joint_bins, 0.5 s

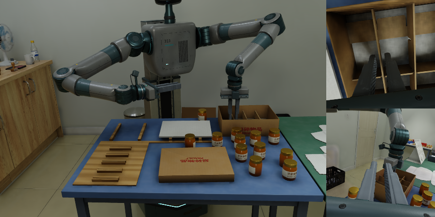R joints 41 71 -56 117 -15 48 -97, 464 -178 250, 0 100 0, 100 0 0, 16. L joints 103 22 -125 110 -87 59 -126, 535 97 45, -2 1 -100, 49 87 0, 18. Torso joints 680. Base. Camera 1588 -747 603, -86 38 -35, 42 91 -5

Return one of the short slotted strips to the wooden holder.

128 128 128 128 128 128 128 32 129 131 126 137 120 125 136 36 128 128 128 128
